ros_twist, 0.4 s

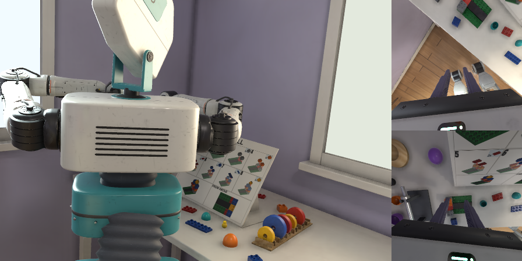R 586 -177 130, 1 0 -100, -95 -30 -1, 46. L 358 36 176, 0 0 -100, -24 -97 0, 41. Base. Camera -1004 61 584, 96 -21 -19, -20 -98 7

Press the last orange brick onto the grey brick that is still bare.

right_twist: {linear: {x: -0.084, y: -0.186, z: 0.186}, angular: {x: 0.00, y: 0.01, z: -0.76}}
right_gripper: {position: 0.046}
left_twist: {linear: {x: 0.000, y: 0.000, z: 0.000}, angular: {x: 0.00, y: 0.00, z: 0.00}}
left_gripper: {position: 0.041}
cmd_vel: {linear: {x: 0.000, y: 0.000}, angular: {z: 0.000}}
